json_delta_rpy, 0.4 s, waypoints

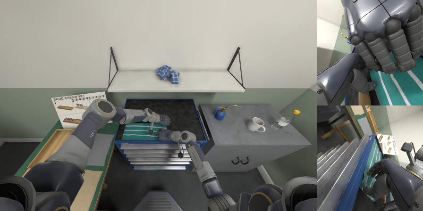R 489 -33 982, 50 7 -86, 3 99 11, 34, tips 15 22 124, 21 71 125, 4 71 125, -13 71 121, -28 74 109. L 595 -43 984, 38 -3 -93, 4 100 -2, 34, tips 15 -22 124, 21 -71 125, 4 -71 125, -13 -72 122, -28 -73 109. Base. Head 0 46. Camera 115 0 1699, 70 0 -72, 0 -100 0

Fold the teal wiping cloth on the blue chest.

{"right": {"position": {"x": 0.5, "y": -0.4, "z": -7.5}, "rotation": {"roll": 0.0, "pitch": -0.1, "yaw": 0.0}, "grip": 0.36, "thumb": {"thumb_x": 0.1, "thumb_y": -0.1, "thumb_z": 0.0}, "little": {"little_x": 0.1, "little_y": 0.2, "little_z": 0.0}}, "left": {"position": {"x": -0.7, "y": 0.2, "z": -8.1}, "grip": 0.36, "thumb": {"thumb_x": 0.1, "thumb_y": 0.1, "thumb_z": 0.0}, "index": {"index_x": 0.0, "index_y": -0.1, "index_z": 0.0}, "middle": {"middle_x": 0.0, "middle_y": -0.1, "middle_z": 0.0}, "ring": {"ring_x": 0.0, "ring_y": -0.1, "ring_z": 0.0}, "little": {"little_x": 0.1, "little_y": -0.2, "little_z": 0.0}}, "base": {"forward": 0.1, "left": 0.0, "turn_left": 0.0}}
